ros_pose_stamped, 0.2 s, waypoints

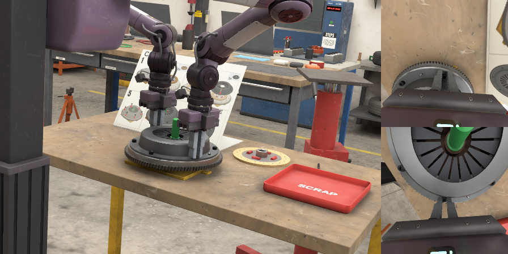R 353 -202 870, 0 0 -100, 97 -26 0, 11. L 469 11 871, 0 1 -100, 96 -27 0, 12. Base. Camera -870 -909 1296, 83 50 -24, 53 -84 9
right_pose: {position: {x: 0.3532, y: -0.2024, z: 0.8703}, orientation: {x: 0.794, y: 0.608, z: 0.000, w: 0.001}}
right_gripper: {position: 0.0113}
left_pose: {position: {x: 0.4693, y: 0.0113, z: 0.8705}, orientation: {x: -0.796, y: -0.605, z: -0.002, w: 0.002}}
left_gripper: {position: 0.0118}
base: {forward: 0.0000, left: 0.0000, turn_left: 0.000}

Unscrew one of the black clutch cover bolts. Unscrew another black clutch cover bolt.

right_pose: {position: {x: 0.3561, y: -0.2027, z: 0.8706}, orientation: {x: 0.668, y: 0.745, z: 0.000, w: 0.000}}
right_gripper: {position: 0.0213}
left_pose: {position: {x: 0.4677, y: 0.0102, z: 0.8708}, orientation: {x: -0.667, y: -0.745, z: 0.000, w: -0.002}}
left_gripper: {position: 0.0218}
base: {forward: 0.0001, left: 0.0000, turn_left: 0.000}
